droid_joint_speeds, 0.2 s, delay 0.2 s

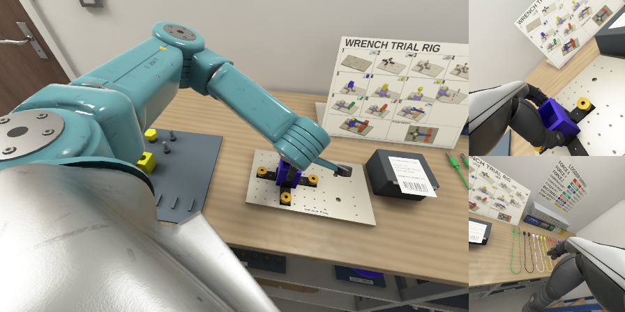R joints 145 50 -124 100 94 -65 46, 537 -279 345, 1 1 -100, 100 0 1, 96, tips 15 -12 123, 21 106 124, 4 106 125. L joints 89 46 -104 127 42 -99 122, 440 225 77, 3 1 -100, -79 -61 -4, 55, tips 15 -11 124, 24 -81 126, 6 -81 125. Torso joints 345. Base. Head 50 50. Camera 105 59 517, 42 49 -76, 76 -65 0

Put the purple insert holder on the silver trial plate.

[0.00, 0.00, 0.00, 0.00, 0.00, 0.00, 0.00, 0.00, 0.000, 0.000, 0.000, 0.000, 0.000, 0.000, 0.000, 0.000, 0.000, 0.00, 0.00, 0.00, 0.00, 0.00, 0.00, 0.00, 0.32, 0.000, 0.020, 0.000, 0.000, -0.025, 0.000, 0.000, -0.025, 0.000, 0.000, 0.000, 0.000, 0.00, 0.00, 0.00]
